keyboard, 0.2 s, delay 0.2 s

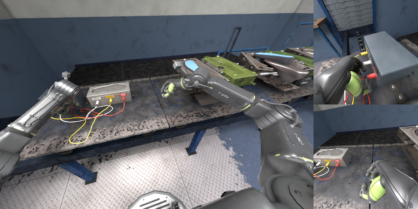R 25 351 464, -66 74 -13, -9 9 99, 9, tips 17 30 106, 18 65 108, 6 43 74, -10 40 66, -21 40 59. L -500 423 438, -8 89 45, 95 -7 31, 9, tips 17 -30 106, 18 -65 108, 6 -43 74, -10 -40 65, -22 -40 58. Base. Camera 473, 0 68 74, 100 1 0

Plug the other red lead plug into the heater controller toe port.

L> a2 r23 s29 e7
